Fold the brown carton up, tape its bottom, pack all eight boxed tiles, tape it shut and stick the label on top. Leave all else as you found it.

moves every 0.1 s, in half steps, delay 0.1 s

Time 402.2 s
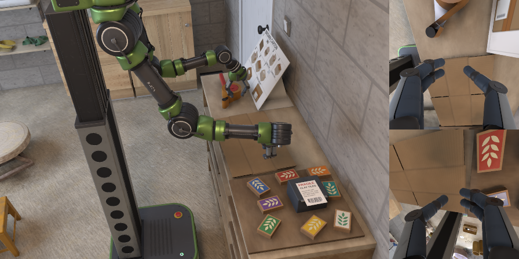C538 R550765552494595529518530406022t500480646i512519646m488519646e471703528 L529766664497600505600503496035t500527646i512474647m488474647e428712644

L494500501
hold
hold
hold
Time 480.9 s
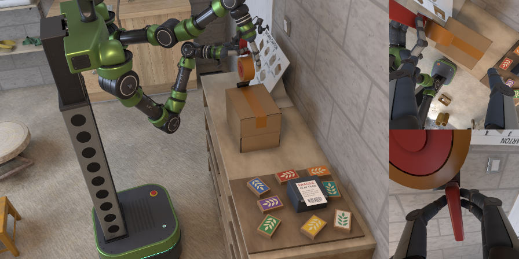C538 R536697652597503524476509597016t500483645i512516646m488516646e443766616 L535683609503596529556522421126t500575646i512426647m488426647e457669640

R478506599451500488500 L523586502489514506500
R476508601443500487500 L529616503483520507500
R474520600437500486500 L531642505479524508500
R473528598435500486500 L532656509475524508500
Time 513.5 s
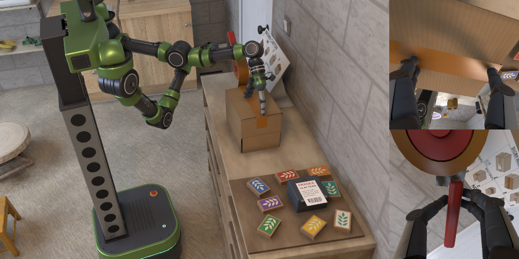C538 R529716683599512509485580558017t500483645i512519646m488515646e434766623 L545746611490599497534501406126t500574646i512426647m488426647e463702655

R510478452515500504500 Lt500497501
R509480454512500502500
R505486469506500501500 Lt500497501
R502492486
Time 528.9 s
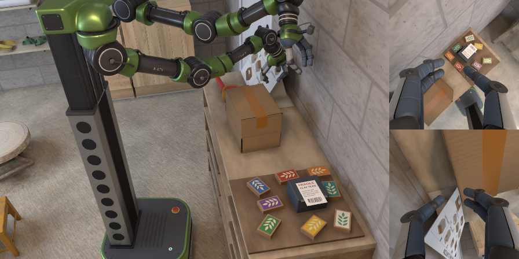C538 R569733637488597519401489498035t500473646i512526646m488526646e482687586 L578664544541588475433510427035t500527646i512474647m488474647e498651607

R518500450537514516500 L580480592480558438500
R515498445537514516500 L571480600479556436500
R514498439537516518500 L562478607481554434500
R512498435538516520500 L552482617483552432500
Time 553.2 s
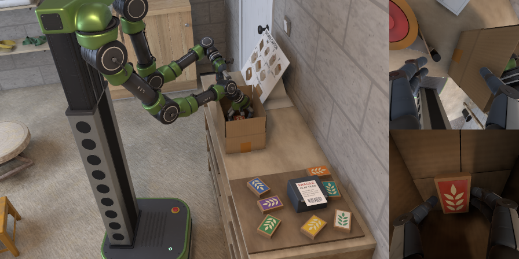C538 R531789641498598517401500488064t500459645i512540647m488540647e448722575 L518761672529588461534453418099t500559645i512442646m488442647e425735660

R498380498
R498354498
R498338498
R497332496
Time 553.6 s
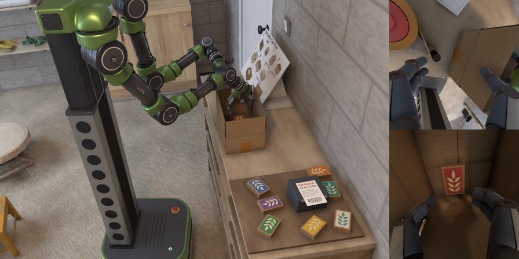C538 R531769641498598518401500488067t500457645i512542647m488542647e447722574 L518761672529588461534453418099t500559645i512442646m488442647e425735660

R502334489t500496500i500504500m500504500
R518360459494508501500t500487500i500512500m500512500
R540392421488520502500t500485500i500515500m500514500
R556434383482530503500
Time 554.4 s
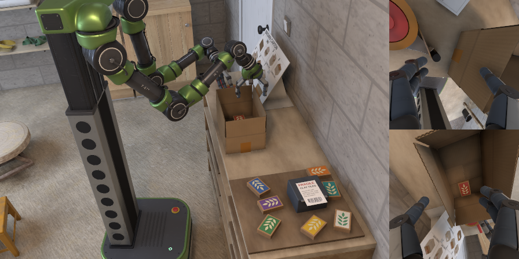C538 R543737614500600506401499512097t500442645i512557647m488556647e458717574 L518761672529588461534453418099t500559645i512442646m488442647e425735660

R536504338480550501500
R530514335482554501500
R521524334482554501500
R512538336484554503500
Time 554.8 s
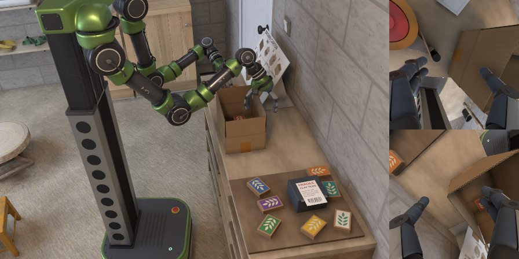C538 R550738587499600496409501541097t500442645i512557647m488557647e461717567 L518761672529588461534453419099t500559645i512442646m488442647e425735660

R504552339484552503500
R493566345485550505500
R484578353485546507500
R473586361487542510500
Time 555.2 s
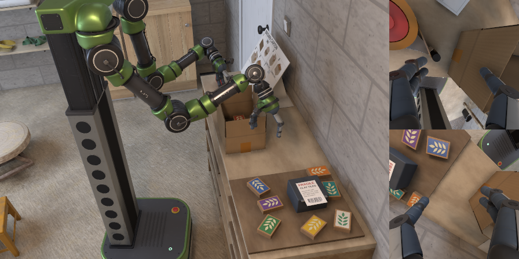C538 R550747559494599488425503566097t500442645i512557647m488557647e461719558 L518761672529588461534453419099t500559645i512442646m488442647e425735660

R464594368490538512500
R458596379492532513500
R454590394494526515500
R458576418498520512500
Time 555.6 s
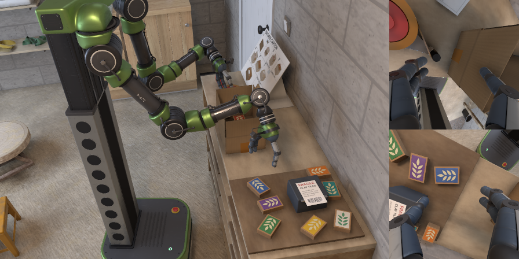C538 R545763537483597485441502581097t500442645i512557647m488557647e459722551 L518761672529588461534453418099t500559645i512442646m488442647e425735660

R466556441498514511500
R478534465499508506500
hold
hold
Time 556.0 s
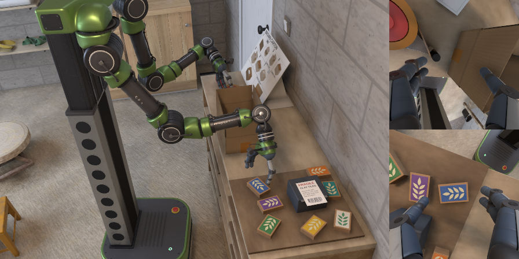C538 R539773528476596486448500585097t500442645i512557647m488557647e457723547 L518761672529588461534453418099t500559645i512442646m488442647e425735660

hold
hold
R500520500t500502500i500499500
R502542500t500507500i500496500m500496500
R504566499t500502500i500499500m500499500
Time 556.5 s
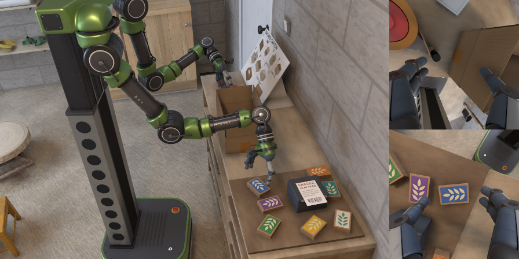C538 R539774528476596486448500585097t500442645i512557647m488557647e457723547 L518761672529588461534453418099t500559645i512442646m488442647e425735660

R504576499t500507500i500495500m500495500
R502572500t500498500i500499500m500500499
R500556500t500504500i500496500m500497500
R498534500t500505500i500495500m500495500
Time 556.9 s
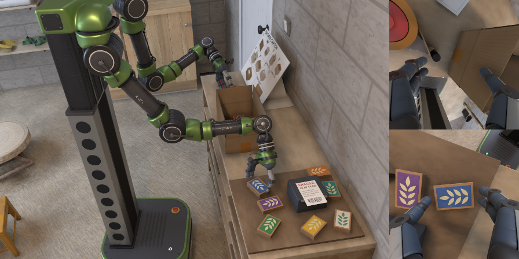C538 R540786528476596486448499585088t500448645i512553647m488553647e458722547 L518761672529588461534453418099t500559645i512442646m488442647e425735660

Rt500505500
Rt500501500i500495500m500495500
Rt500501500i500499500m500500499
R498500498t500508500i500495500m500495500
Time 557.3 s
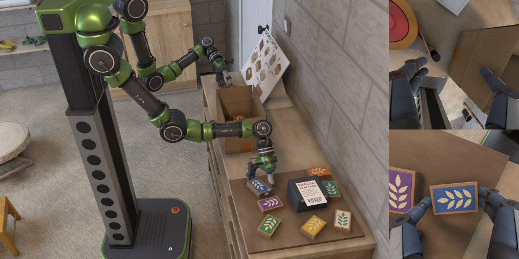C538 R540790528476596486448500585082t500451645i512550647m488550647e459722547 L518761672529588461534453418099t500559645i512442646m488442647e425735660

Rt500516499i500490500m500490500 L498500498
Rt500520498i500486500m500486500
R498496498t500517499i500487500m500487500
R498476498t500515499
R498450500t500512499i500489500m500489500
R499416508500496500500t500511500i500490500m500490500
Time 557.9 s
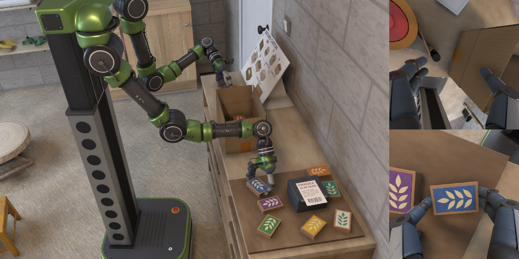C538 R540789528476596486448499585079t500453645i512549646m488549646e458722547 L518761672529588461534453418099t500559645i512442646m488442647e425735660

R498394523500490502500t500510500i500491500m500491500
R500386559499476506500t500509500
R501388593499464508500i500492500m500492500
R503390617499456506500
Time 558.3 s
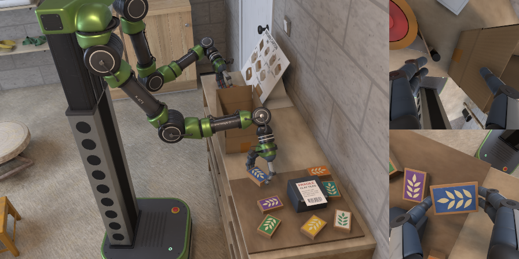C538 R540774531476596484443499582079t500453645i512549646m488549646e457723548 L518761671529588461534453418099t500559645i512442646m488442647e425735660

R504388623500454502500
R502388625500452498500
R498390626501452496500
R493398631501448494500
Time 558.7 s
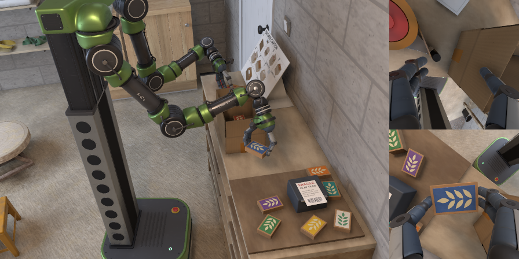C538 R541755551480595478423499564079t500453645i512549646m488549646e457722556 L518761672529588461534453418099t500559645i512442646m488442647e425735660

R486408636503444493500
R481428645503436495500
R478446652504432497500
R476472648502432500500
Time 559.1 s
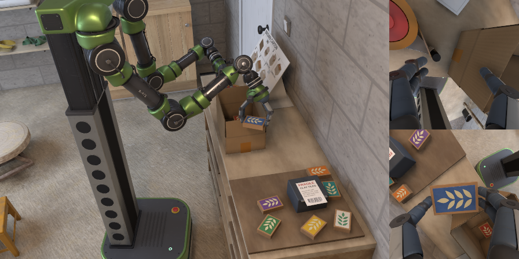C538 R540739575491596474407501536079t500453645i512549646m488549646e456721564 L518761672529588461534453418099t500559645i512442646m488442647e425735660

R474494636500436502500
R475510609500446502500
R479514581500460502500
R487510547502476502500
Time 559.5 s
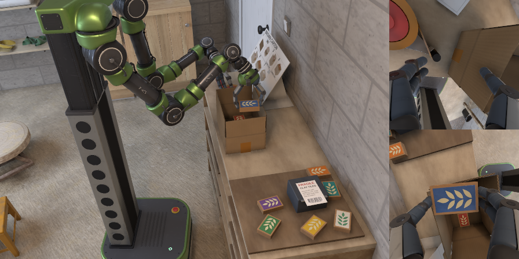C538 R537737598501596472400501499079t500453645i512549646m488549646e453721572 L518761672529588461534453418099t500559645i512442646m488442647e425735660

hold
R497500505
hold
hold
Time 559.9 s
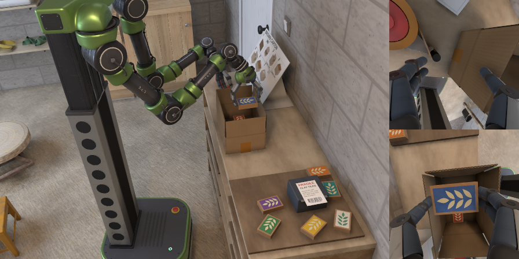C538 R536738605503596473401500488079t500453645i512549646m488549646e452721573 L518761672529588461534453418099t500559645i512442646m488442647e425735660

R497522496
R497548496
R497584496
R497610496
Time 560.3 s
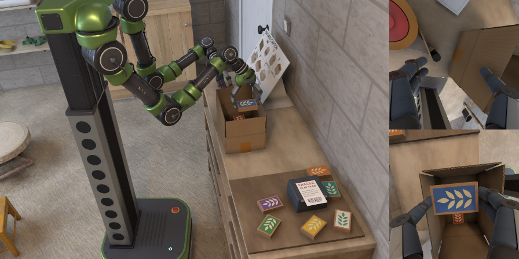C538 R536743605503596473401500488079t500453645i512549646m488549646e451722572 L518761672529588461534453419099t500559645i512442646m488442647e425735660

R495632497
R495644497
R495646497
R495640497
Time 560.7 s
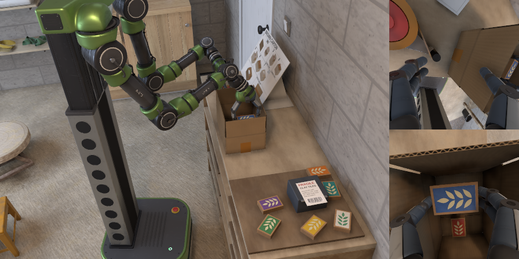C538 R536765604503596473401500488079t500453645i512549646m488549646e446725569 L518761672529588461534453418099t500559645i512442646m488442647e425735660

R495620497
R497598496
R497572496
R498554498t500507500i500494500m500494500
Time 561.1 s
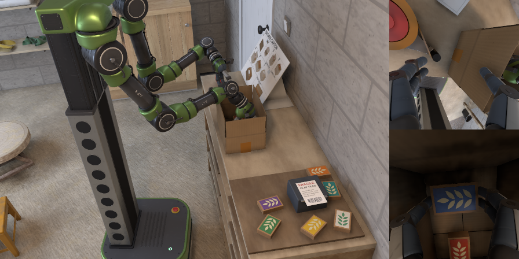C538 R535786604503596473401500488079t500453645i512549646m488549646e445726568 L518761672529588461534453418099t500559645i512442646m488442647e425735660

R498532498t500502500i500498500m500498500
Rt500499500i500501500m500501500
Rt500498500i500502500m500502500
Rt500497500i500503500m500504500
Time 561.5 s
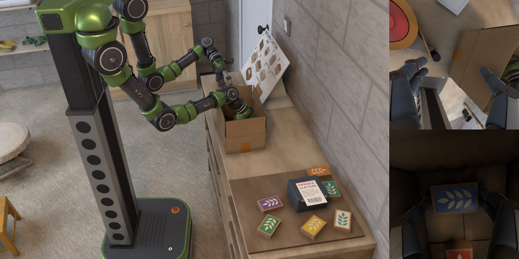C538 R535791604503596473401500488083t500451645i512551646m488551646e445725568 L518761672529588461534453418099t500559645i512442646m488442647e425735660

Rt500497500i500503500
Rm500503500
Ri500501500m500503500
R498496498t500495500i500502500m500505500
R498476498t500494500i500503500m500507500
R498450498t500495500m500504500
R498414498t500498500m500499500
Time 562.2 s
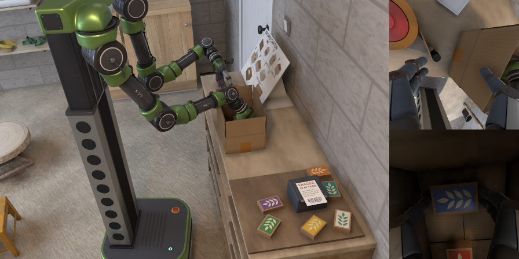C538 R535790604503596473401500488093t500445645i512554647m488557646e445725568 L518761672529588461534453418099t500559645i512442646m488442647e425735660

R498386498
R498360498
R498346498
R497338496
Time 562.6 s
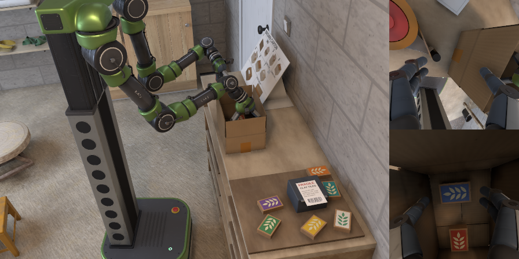C538 R535773604504596473401501488096t500443645i512556647m488556646e444726568 L518761672529588461534453418099t500559645i512442646m488442647e425735660

R501340492498504502500t500505500i500496500m500495500
R513360469495516505500t500506500i500495500m500494500
R526390439491530510500i500495500m500494500
R540438400488548512500t500503500
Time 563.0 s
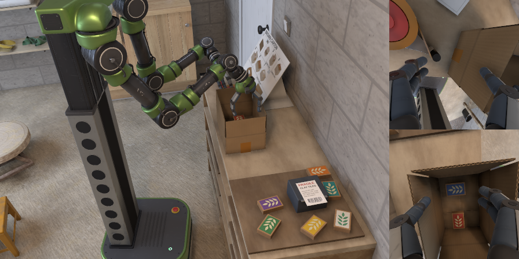C538 R536747603502596473400500491089t500446645i512553646m488553646e449723571 L518761672529588461534453419099t500559645i512442646m488442647e425735660

R546480371486560514500t500507500i500494500m500494500
R544512351486568512500t500501500i500498500m500499500
R537530344485568509500
R527542342487566504500
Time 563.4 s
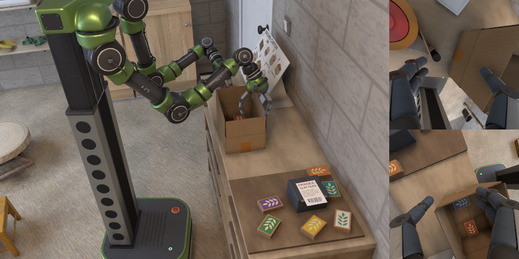C538 R543741584486594468403493522079t500452645i512548646m488548646e461717569 L518761672529588461534453419099t500559645i512442646m488442647e425735660

R519550345488564500500i500501500
R511556346489560498500
R507562347491558495500
R505568347495554493500
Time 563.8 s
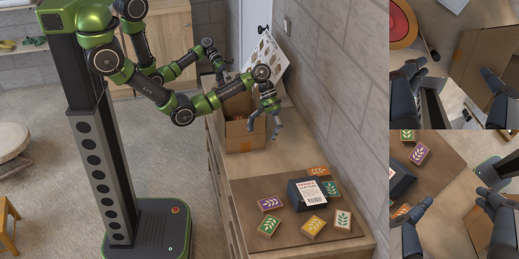C538 R547749557472591470419494558082t500450645i512549646m488549646e467715561 L518761672529588461534453418099t500559645i512442646m488442647e425735660

R504570349496552490500
R502570350500552488500
R500568352502552486500
R499562358503548483500
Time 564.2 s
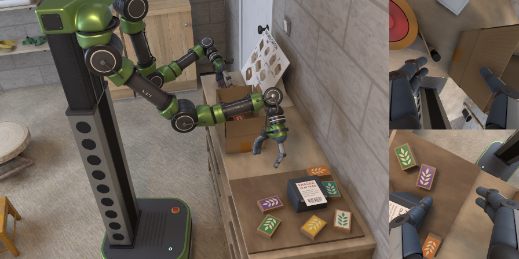C538 R548761532467592478441498581082t500450645i512549646m488549646e470714550 L518761672529588461534453419099t500559645i512442646m488442647e425735660

R499554368503544483500
R499542393504536485500
R499530419504528487500
R498516454
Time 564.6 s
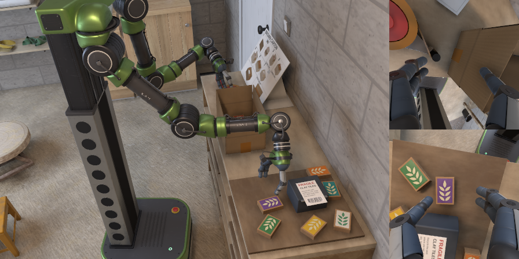C538 R548771510471595489465500593082t500450645i512549646m488549646e472712539 L518761671529588461534453418099t500559645i512442646m488442647e425735660

hold
R499500494500502498500
hold
L498498500
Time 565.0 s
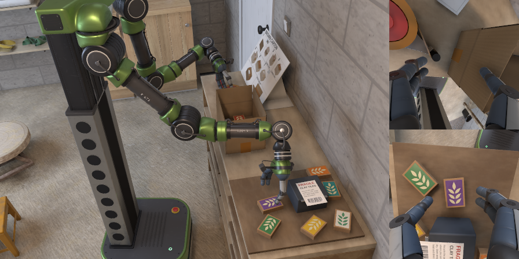C538 R548773504473596492471500596082t500450645i512549646m488549646e472712536 L518761671529588461534453418099t500559645i512442646m488442647e425735660

hold
R498504500t500506500i500495500m500494500
R498514500
R498524500i500495500
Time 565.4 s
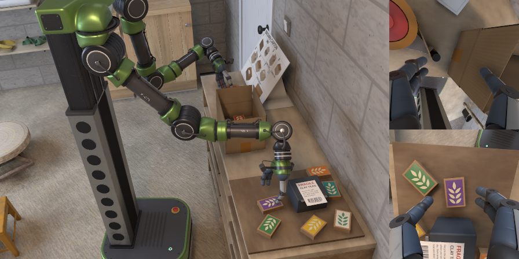C538 R549773504473596492471500596077t500452645i512547646m488547646e473712536 L518761671529588461534453418099t500559645i512442646m488442647e425735660

R498530500t500505500i500495500m500495500
R498532500i500497500m500497500
R498532500t500509500i500494500m500493500
R498538500t500502500i500498500m500498500
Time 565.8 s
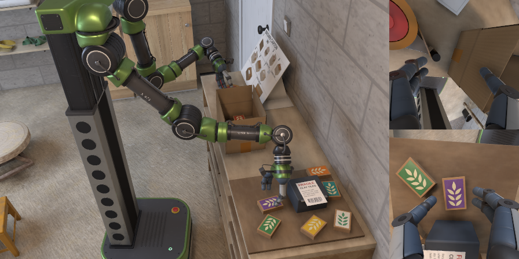C538 R549779504473596492471500596066t500458645i512542646m488541646e473711536 L518761672529588461534453418099t500559645i512442646m488442647e425735660

R498544500t500499500m500500501
R498548500m500502500
R498546500
R496536501t500505500i500495500m500495500
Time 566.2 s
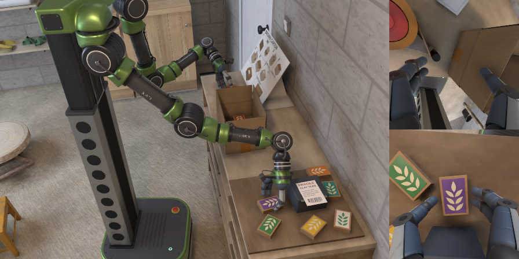C538 R549786504473596492471500596064t500459645i512540646m488540647e476709536 L518761671529588461534453418099t500559645i512442646m488442647e425735660

Rt500505500
Rt500505500i500495500
Rt500505500i500495500m500495500
Ri500496500m500495500
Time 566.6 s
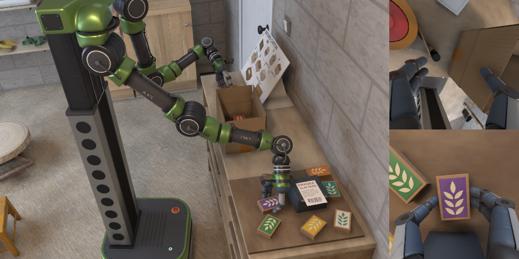C538 R549790504473596492471500596056t500463645i512536647m488537647e477707536 L518761672529588461534453418099t500559645i512442646m488442647e425735660

Ri500498500m500498500
Rt500511498i500492499m500492499
Rt500518495i500486497m500487497
R498488498i500485497m500486497
R498464498t500516496
R497430507500498502500t500514497m500487498
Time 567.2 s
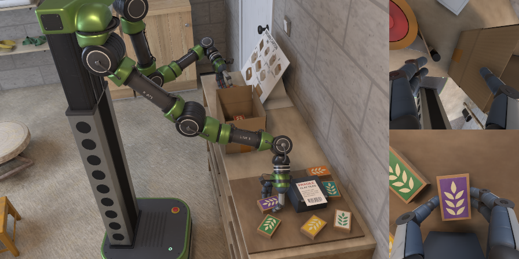C538 R549789504473596492471500596050t500467645i512535647m488535646e477707536 L518761671529588461534453418099t500559645i512442646m488442647e425735660

R493400521499494506500t500513498i500486498m500488498
R488386553498484512500t500512498i500487498
R483390594495472521500m500489498
R484398624494464525500i500489498m500490499
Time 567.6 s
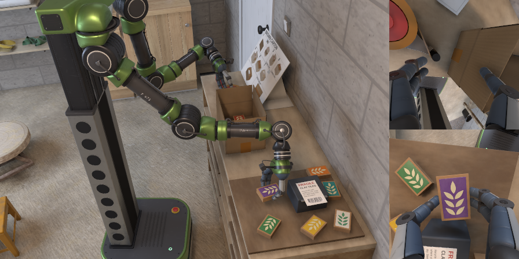C538 R548773509470595490466499594051t500466645i512534647m488534646e473712538 L518761671529588461534453418099t500559645i512442646m488442647e425735660

R489402642495458521500t500512498
R494404647498456512500m500491499
R494404649503454504500t500511498
R492408649506452497500
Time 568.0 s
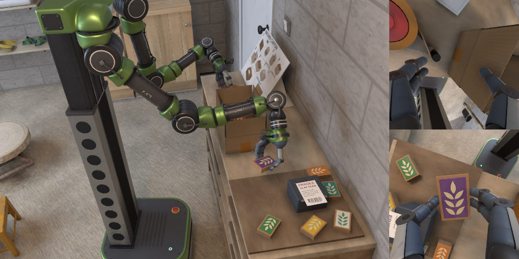C538 R546757532464591479445497583051t500466645i512534647m488534647e471714549 L518761672529588461534453418099t500559645i512442646m488442647e425735660

R488410650509448494500
R483418653511444492500
R477426656511438490500
R472440661510432488500
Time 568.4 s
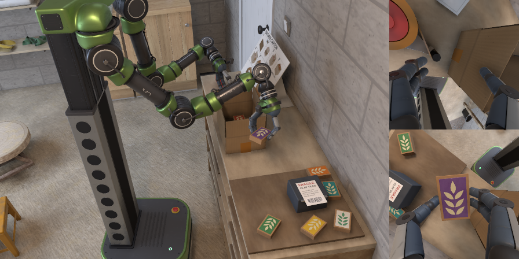C538 R545742558475593474421497562051t500466645i512534647m488534647e466716559 L518761672529588461534453418099t500559645i512442646m488442647e425735660

R466452662511424490500
R461474658509420492500
R460494651507420495500
R463510630506430497500
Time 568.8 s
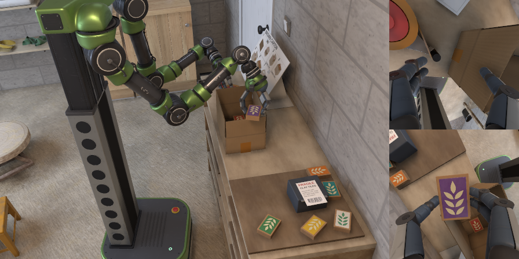C538 R540735585493596472402500522051t500466645i512534647m488534647e459719568 L518761672529588461534453418099t500559645i512442646m488442647e425735660

R468518603504444499500i500490498
R478516566502462500500
R487510534
hold
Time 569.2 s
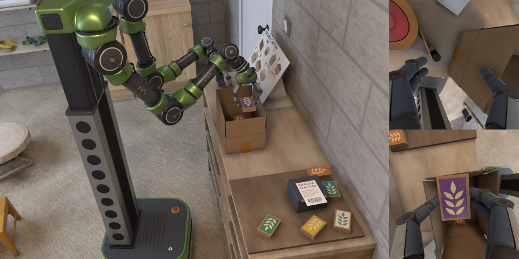C538 R536738602503596472400500490051t500466645i512534647m488534647e452721572 L518761672529588461534453418099t500559645i512442646m488442647e425735660

hold
hold
R497518496
R497542496
R498576498
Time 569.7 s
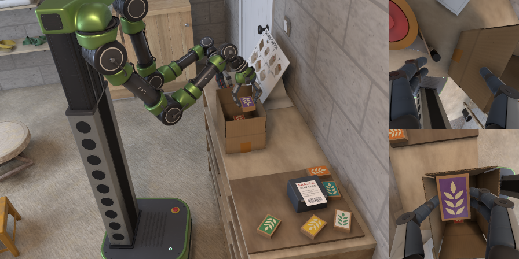C538 R536739603503596473401500489051t500466645i512534647m488534647e451721572 L518761672529588461534453418099t500559645i512442646m488442647e425735660

R498600498
R498620498
R498630498
R498632498
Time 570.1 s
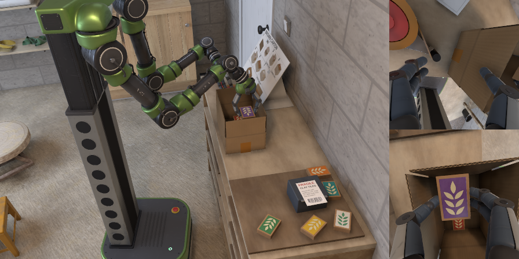C538 R536754603503596472401500489051t500466645i512534647m488534647e448724570 L518761672529588461534453418099t500559645i512442646m488442647e425735660

R496626499
R496606499
R496584499
R498562498
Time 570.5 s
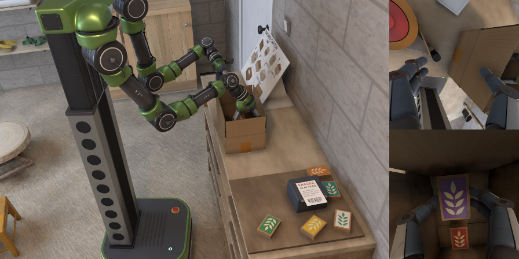C538 R535776603503596472401500489051t500466645i512534647m488534647e445726568 L518761672529588461534453418099t500559645i512442646m488442647e425735660

R498548498t500508499i500492499m500493499
R498530498t500503500i500497500m500498500
Rt500499500i500501500m500501500
Rt500498500i500502500m500502500
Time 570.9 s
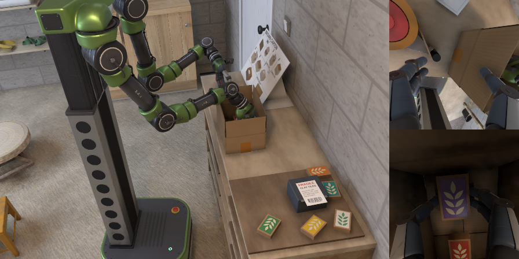C538 R535785603503596472401500489052t500465645i512534647m488534647e445726568 L518761672529588461534453418099t500559645i512442646m488442647e425735660

Rt500497500i500503500m500504500
Ri500503500
Ri500502500
hold
R497496496t500496500i500503500m500506501
R497476496t500495500i500504500m500508500
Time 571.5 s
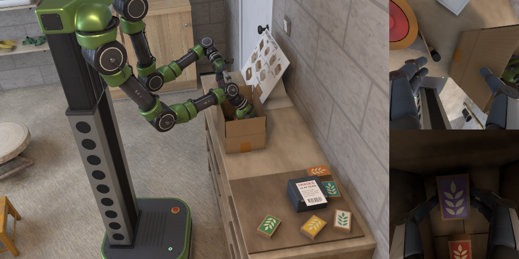C538 R536786603503596473401500489058t500462645i512538647m488537646e445726568 L518761672529588461534453418099t500559645i512442646m488442647e425735660

R497450496m500509500
R498412498m500503500
R498382498m500499500
R498356498
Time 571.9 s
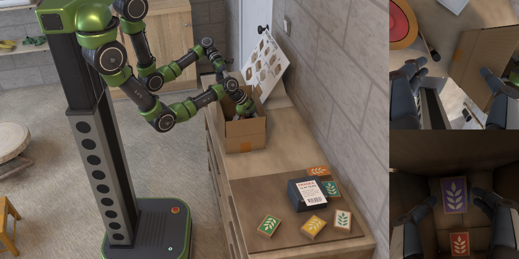C538 R536776603503596473401500489068t500458645i512541647m488544647e444726568 L518761672529588461534453418099t500559645i512442646m488442647e425735660

R498342498t500495500i500505500m500502500
R501336494500504502500t500487500i500513500m500512500
R507344481500510502500t500485500i500515500m500514500
R524386439499532506500
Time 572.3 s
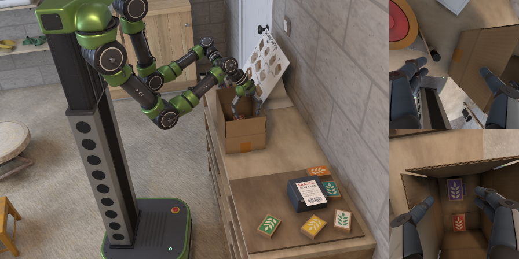C538 R536750603503596473401501490082t500450646i512549647m488549647e447724570 L518761672529588461534453419099t500559645i512442646m488442647e425735660

R541438394499556508500
R550482358500576510500
R547508342499586508500
R536524338499590504500
